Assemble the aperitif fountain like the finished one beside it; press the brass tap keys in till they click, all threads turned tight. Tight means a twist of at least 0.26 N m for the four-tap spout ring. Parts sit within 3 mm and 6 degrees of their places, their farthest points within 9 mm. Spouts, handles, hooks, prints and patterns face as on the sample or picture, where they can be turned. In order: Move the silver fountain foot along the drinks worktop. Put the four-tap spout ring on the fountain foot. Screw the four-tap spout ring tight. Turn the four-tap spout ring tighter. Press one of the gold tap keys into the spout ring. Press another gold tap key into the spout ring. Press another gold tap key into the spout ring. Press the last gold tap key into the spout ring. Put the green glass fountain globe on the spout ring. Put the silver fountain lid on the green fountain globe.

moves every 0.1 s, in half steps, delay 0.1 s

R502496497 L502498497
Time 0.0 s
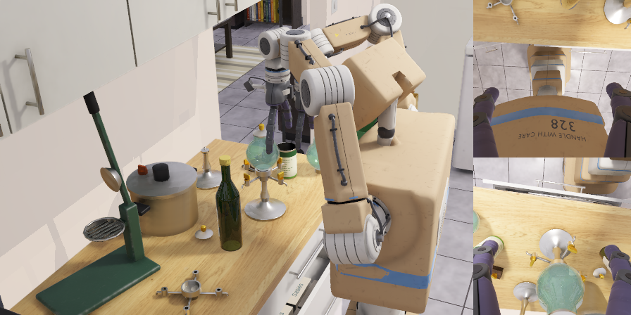C526 R537696671500600500462500408126t500426646i500574647e593616675 L514659595500600500538500592126t500575646i500426647e535606531

R502494497 L502494497
R502486497e499484494 L501486496e496490502
R501472496e498466492 L501474496e496474499
R501460496e498454492 L502462494e497462501
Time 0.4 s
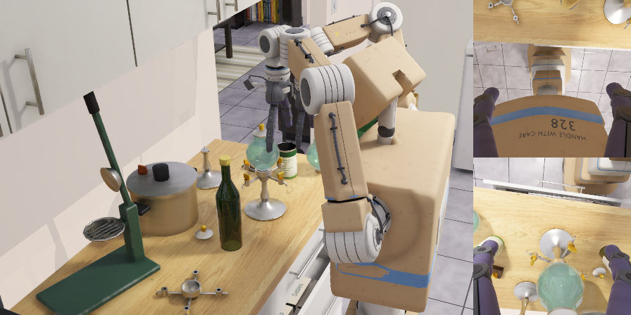C526 R537693671500600500462500408126t500426646i500574647e593612674 L514657595500600500538500592126t500575646i500426647e535604531

R501452496e499450490 L503452495e498458503
R502442497e501446488 L502442497e498458503
R502442497e501448491 L499444497e497458505
R501450498e499452494 L501452496e498458503
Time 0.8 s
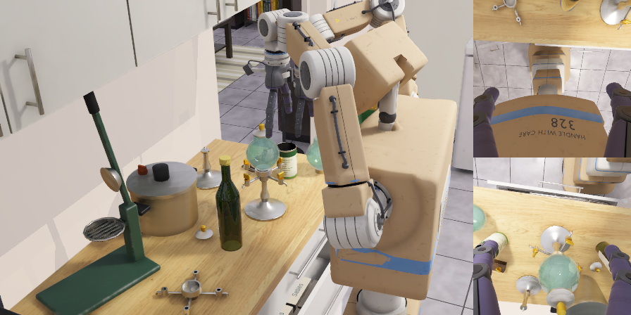C526 R538682671500600500462500408126t500426646i500574647e594601671 L514646595500600500538500592126t500575646i500426647e535594531

R501456498e498454496 L502456497e498460503
R501454496e498454496 L502454497e498460503
R501452496e498454496 L502452497e498458503
R502456497e498456499 L501458496e496458502
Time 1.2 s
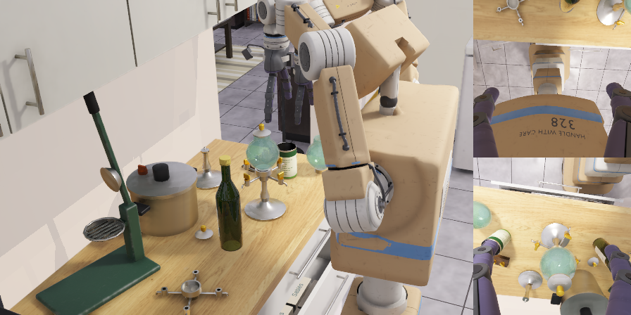C526 R537673671500600500462500408126t500426646i500574647e594591670 L514637595500600500538500592126t500575646i500426647e535585531

R502456497e497456501 L501458496e496458502
R502452497e498456499 L501454496e498458503
R501452496e497454498 L502452497e498458503
R501454496e498454496 L503454495e498458503
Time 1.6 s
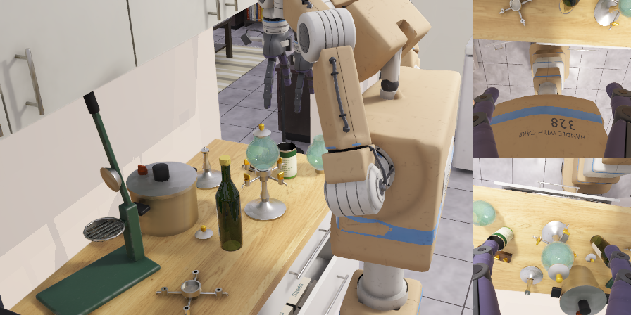C526 R537664671500600500462500408126t500426646i500574647e594582670 L514628596500600500538500592126t500575646i500426647e535576530

R502456497e497456498 L502456494e498460503
R502452497e498454496 L501454496e498458503
R502454497e497454498 L502454497e498458503
R501458496e496456499 L502460497e498458503
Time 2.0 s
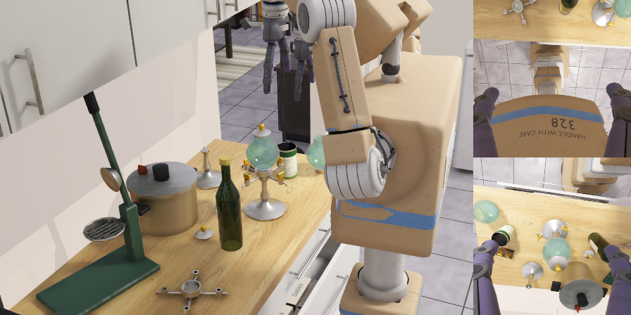C526 R537655671500600500462500408126t500426646i500574647e594572669 L514619595500600500538500592126t500575646i500426647e535567530

R501468496e495462504 L502470497e496460502
R502482497e496476502 L502482494e496476502
hold
hold
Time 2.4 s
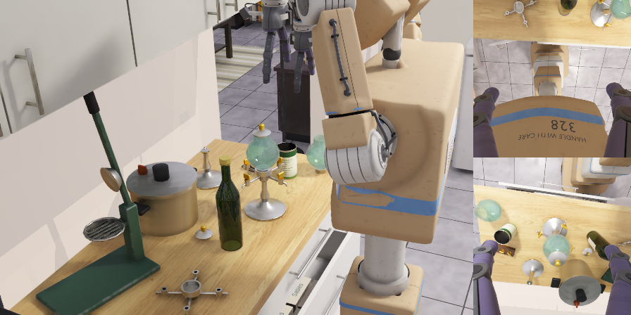C526 R537652671500600500462500408126t500426646i500574647e593567669 L514615595500600500538500592126t500575646i500426647e534561530

L502496497
hold
hold
R501494498
R498490511501502506500
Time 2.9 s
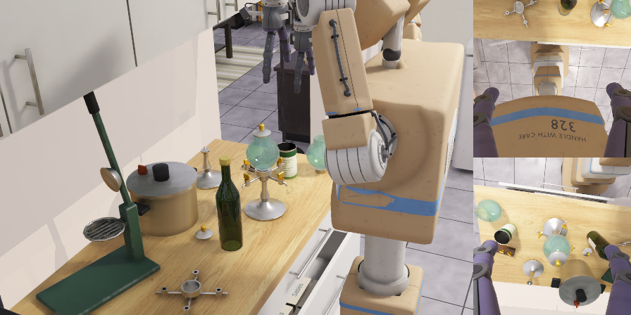C526 R537651671500600500462500408126t500426646i500574647e593567669 L514615595500600500538500592126t500575646i500426647e534561530

R492480533500506514500
R491470564501512524500
R495462598501516534500
R508462630503520543500
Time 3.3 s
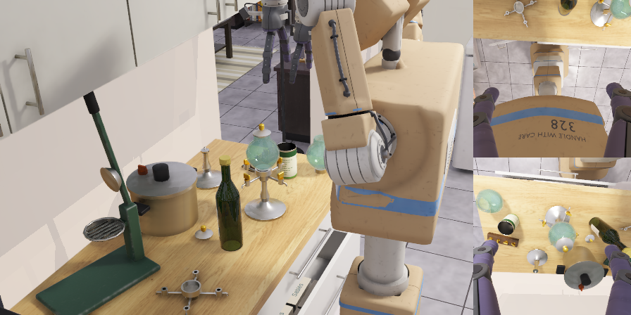C526 R535646684484599500456493411126t500426646i500574647e602570673 L514615595500600500538500592126t500575646i500426647e534561530

R526470654505524544500
R547490668506526542500
R566520673508526539500
R577562666508526532500
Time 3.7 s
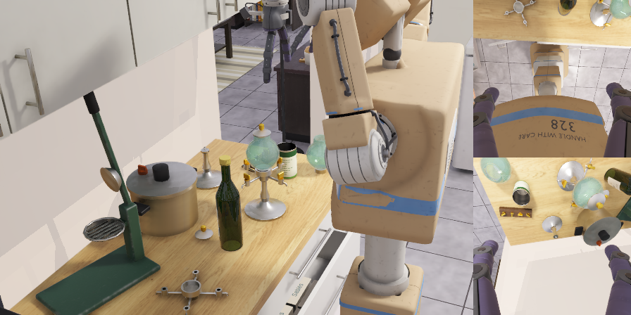C526 R542644719455589507445478419126t500426646i500574647e620586683 L514615596500600500538500592126t500575646i500426647e534561530

R579608646506522521500e546628547
R566646613503514509500e520638547
R543674576503506499500e487640544
R515682543502496489500e460626538
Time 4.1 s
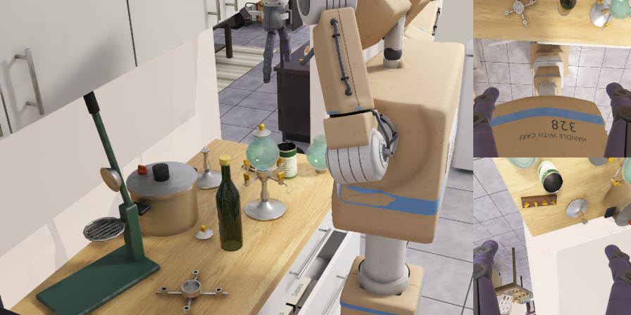C526 R555673745447584512440473425126t500426646i500574647e625613692 L514615596500600500538500592126t500575646i500426647e534561530

R490674512503484481500e439610531
R476658493507476476500e424592524
R465626484509472475500e419568518
R462592482511472476500
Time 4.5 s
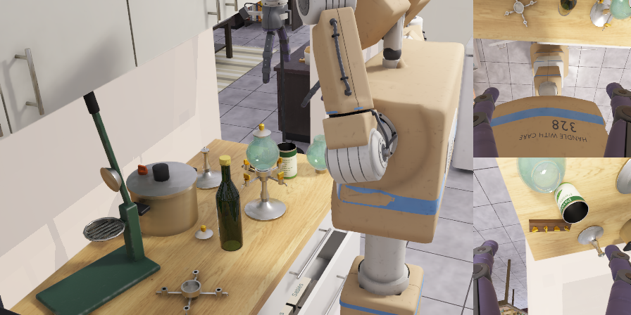C526 R551706746458591507449483415126t500426646i500574647e611631697 L514615596500600500538500592126t500575646i500426647e534561529

R466564482510474478500
R474542485509478482500
R481524490509482487500
R490510493
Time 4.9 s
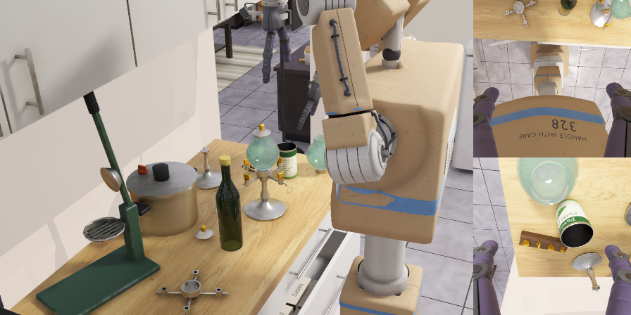C526 R545717744469595507463495407126t500426646i500574647e599637698 L514615595500600500538500592126t500575646i500426647e534561530

hold
hold
R503494495500500500500
hold
B500500501
